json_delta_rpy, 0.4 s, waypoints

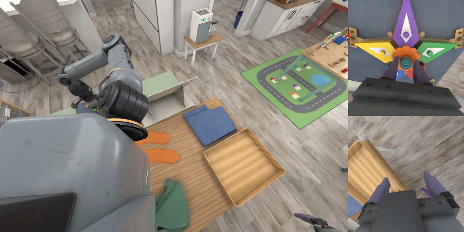R 628 -159 222, 14 2 -99, -2 -100 -2, 94. L -313 512 85, 0 0 -100, -51 86 0, 40. Base. Head 86 63. Camera 165 63 780, 3 45 -89, 100 -7 0

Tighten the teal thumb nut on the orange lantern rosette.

{"right": {"position": {"x": -0.2, "y": -0.3, "z": 0.4}, "rotation": {"roll": 0.1, "pitch": 0.3, "yaw": -0.1}}, "left": {"position": {"x": 0.4, "y": 0.3, "z": 0.0}, "rotation": {"roll": 0.1, "pitch": 0.1, "yaw": 45.7}}, "base": {"forward": -0.1, "left": -0.1, "turn_left": 0.0}}
